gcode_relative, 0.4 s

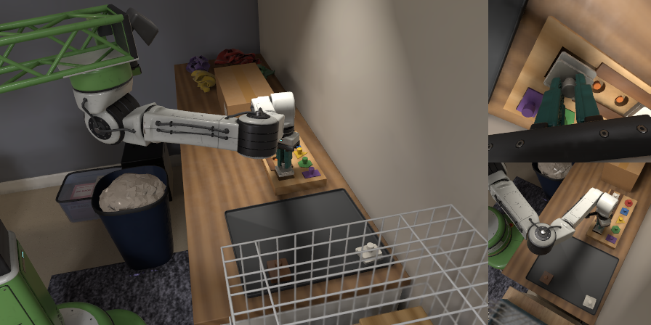R 830 -29 87, 0 0 -100, -42 91 0, 18. Base. Camera 213 -928 852, 38 73 -57, 86 -50 -7

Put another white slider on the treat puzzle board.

G91 G1 X-0.1 Y0.1 Z-9.8 A0.0 B0.0 C-0.5 S0.4
